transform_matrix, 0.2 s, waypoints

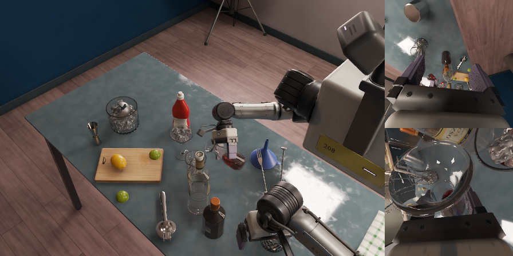R 129 -404 171, 50 58 -64, 3 -75 -66, 61. L 443 -42 431, 1 -11 -99, 80 -60 8, 94. Base. Camera 875 146 1277, -50 -49 -72, -70 72 0
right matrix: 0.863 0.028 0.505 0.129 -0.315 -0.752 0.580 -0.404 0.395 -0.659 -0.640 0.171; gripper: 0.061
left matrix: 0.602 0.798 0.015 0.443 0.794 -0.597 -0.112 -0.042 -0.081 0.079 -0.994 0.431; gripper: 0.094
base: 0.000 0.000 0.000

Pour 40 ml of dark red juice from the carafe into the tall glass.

right matrix: 0.892 -0.031 0.450 0.131 -0.345 -0.691 0.635 -0.407 0.292 -0.722 -0.627 0.167; gripper: 0.052
left matrix: 0.602 0.798 0.015 0.443 0.794 -0.597 -0.113 -0.043 -0.081 0.079 -0.994 0.431
